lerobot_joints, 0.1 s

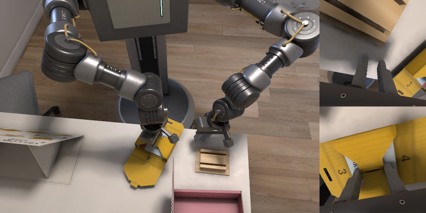R joints 103 -5 -119 83 -61 17 -57, 524 6 46, 0 0 -100, 84 -55 0, 41. L joints 94 35 -111 102 -52 7 -20, 525 169 26, 1 -34 -94, 4 -94 34, 19. Torso joints 670. Base. Camera 902 29 905, -52 0 -86, 10 99 -5
{"right_j1.pos": 103.3, "right_j2.pos": -5.5, "right_j3.pos": -119.1, "right_j4.pos": 82.9, "right_j5.pos": -61.0, "right_j6.pos": 16.9, "right_j7.pos": -57.5, "right_grip.pos": 38, "left_j1.pos": 94.4, "left_j2.pos": 34.9, "left_j3.pos": -110.9, "left_j4.pos": 102.0, "left_j5.pos": -52.4, "left_j6.pos": 7.1, "left_j7.pos": -19.8, "left_grip.pos": 17, "t1.pos": 670.3, "forward.pos": 0.0, "left.pos": 0.0, "turn_left.pos": 0.0}

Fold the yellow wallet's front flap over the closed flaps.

{"right_j1.pos": 102.2, "right_j2.pos": -4.9, "right_j3.pos": -116.2, "right_j4.pos": 81.8, "right_j5.pos": -64.4, "right_j6.pos": 16.0, "right_j7.pos": -43.8, "right_grip.pos": 33, "left_j1.pos": 94.4, "left_j2.pos": 34.9, "left_j3.pos": -110.9, "left_j4.pos": 102.0, "left_j5.pos": -52.4, "left_j6.pos": 7.1, "left_j7.pos": -19.8, "left_grip.pos": 17, "t1.pos": 670.4, "forward.pos": 0.1, "left.pos": 0.0, "turn_left.pos": 0.0}
